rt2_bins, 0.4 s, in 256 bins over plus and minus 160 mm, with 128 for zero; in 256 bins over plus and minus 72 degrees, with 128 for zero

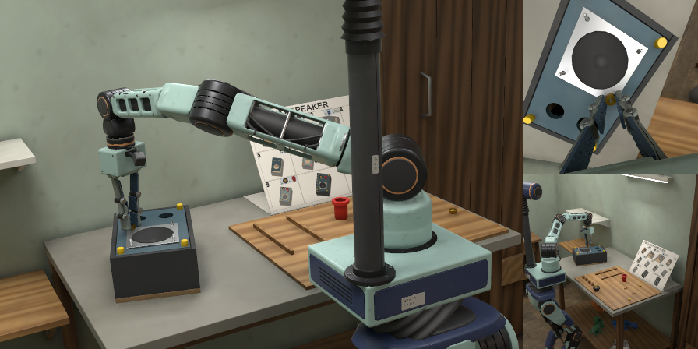R 562 391 140, 0 1 -100, -47 88 1, 19. Base. Camera -1165 812 796, 87 -39 -31, -43 -90 -7

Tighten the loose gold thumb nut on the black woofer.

0 128 128 128 128 128 128 191 128 128 128
